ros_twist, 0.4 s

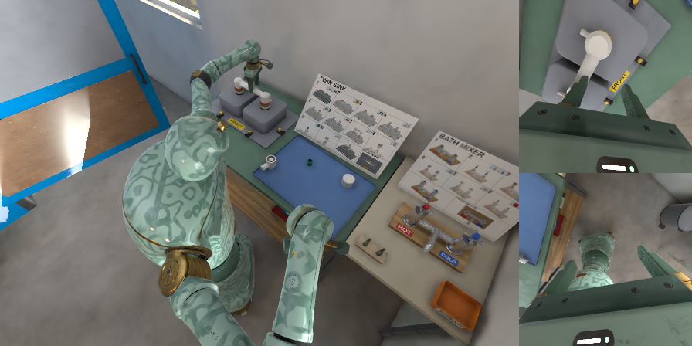R 365 -189 381, 0 0 -100, 0 -100 0, 110. L 233 733 241, 0 2 -100, -42 -91 -1, 61. Base. Camera 275 -380 1067, -2 56 -83, 100 -1 -3

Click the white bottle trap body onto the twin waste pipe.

right_twist: {linear: {x: 0.000, y: 0.000, z: 0.000}, angular: {x: 0.00, y: 0.00, z: 0.00}}
right_gripper: {position: 0.110}
left_twist: {linear: {x: 0.059, y: -0.254, z: -0.080}, angular: {x: -0.02, y: 0.01, z: 1.06}}
left_gripper: {position: 0.068}
cmd_vel: {linear: {x: 0.000, y: 0.000}, angular: {z: 0.000}}
